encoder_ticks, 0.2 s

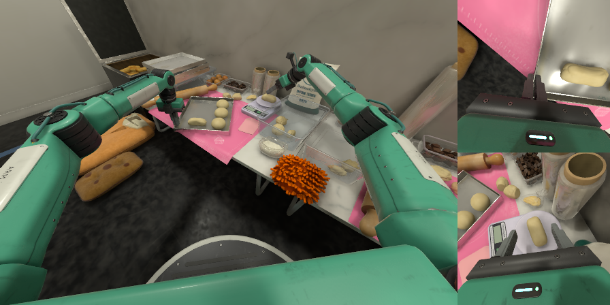R joints 84 31 -65 38 92 -60 -33, 916 -350 113, 59 38 -71, 54 -84 0, 73. L joints 89 16 -89 45 89 -90 17, 795 173 27, 0 -1 -100, -21 -98 1, 4. Torso joints 31. Camera 134 -10 473, 69 -8 -72, -12 -99 0
3008,2396,1303,2476,3098,1366,1673,73,3066,2227,1036,2561,3064,1024,2243,4,31

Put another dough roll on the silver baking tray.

2991,2366,1312,2431,3096,1389,1645,73,3066,2227,1034,2562,3063,1024,2244,0,31
